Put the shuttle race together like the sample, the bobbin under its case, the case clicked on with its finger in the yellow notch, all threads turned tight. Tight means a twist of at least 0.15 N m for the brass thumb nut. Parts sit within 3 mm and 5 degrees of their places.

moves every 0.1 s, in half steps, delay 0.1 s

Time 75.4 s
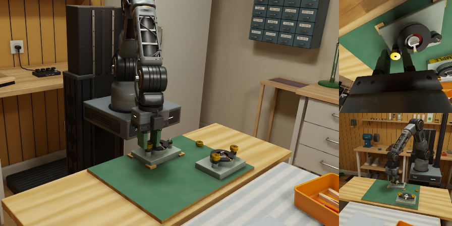C519 R490605473499600499582501557030e473502537

hold
hold
hold
hold
R500500500500548500500
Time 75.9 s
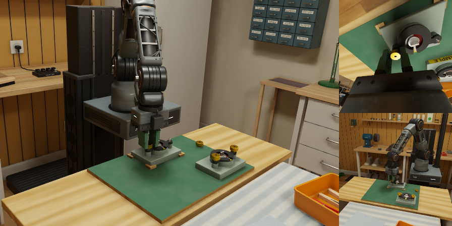C519 R489605473499600499582501557024e473502537

R500500500500594500500
R500500500500614500500
R500500500500614500500
R500500500498614501500
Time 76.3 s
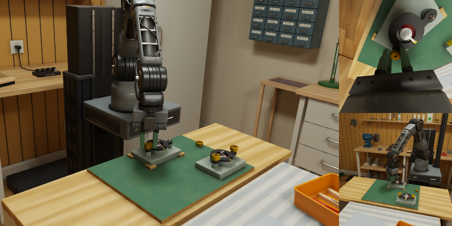C519 R490605473499600500600501495024e473502537

R500500500498614501500
R500500500498616501500
R500500500498614501500
R500500500498616501500
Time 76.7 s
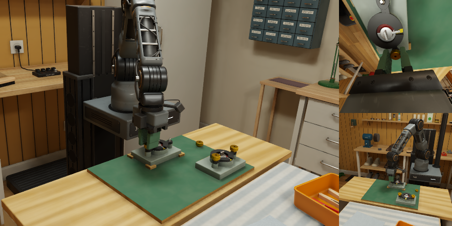C519 R490605473499600500562501421024e473502537

R498500501497612500500
R498500501497614500500
R498500501497616500500
R498500501498616501500
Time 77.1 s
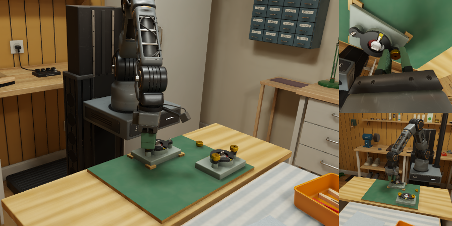C519 R490605473499600500483500401024e473502537

R500500500500610500500
R500500500500584500500
R500500500500556500500
R500500500498528501500
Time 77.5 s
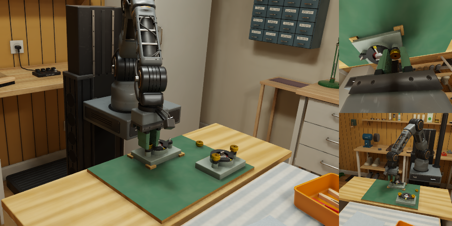C519 R489605473499600500424500435024e473502536

hold
R500498500500502500500
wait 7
R500496500500500500510
R500496500500500500508
